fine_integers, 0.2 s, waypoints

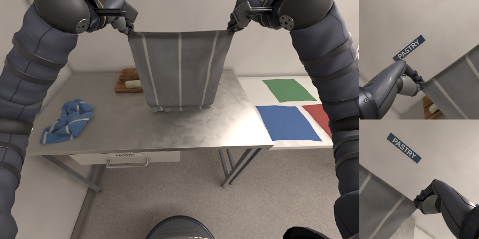R 627 -195 1296, 62 9 -78, 77 12 62, 0, tips 13 42 124, 21 50 126, 2 47 126, -12 47 122, -27 49 109. L 631 126 1295, 61 -11 -78, -77 13 -62, 0, tips 13 -39 124, 21 -49 125, 5 -50 126, -12 -47 122, -28 -49 109. Base. Head -3 49. Camera 129 -4 1437, 66 -3 -75, -5 -100 0
62734,-19543,129574,17082,19829,6907,0,1311,4191,12410,2103,5008,12556,214,4719,12567,-1241,4733,12184,-2715,4899,10917,63070,12580,129543,-16905,20074,-6995,0,1347,-3878,12424,2091,-4868,12510,513,-4961,12601,-1245,-4678,12195,-2802,-4913,10927,0,0,0,-520,8514

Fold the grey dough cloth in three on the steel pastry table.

60827,-19542,128137,17003,20124,6750,0,1900,7224,10896,1906,3101,11686,472,3802,12054,-1242,4741,12190,-2722,4893,10917,61164,12568,128108,-16809,20363,-6824,0,1862,-6880,11020,1900,-3085,11711,503,-4010,12056,-1245,-4673,12196,-2792,-4910,10928,5,0,-1,-516,8510
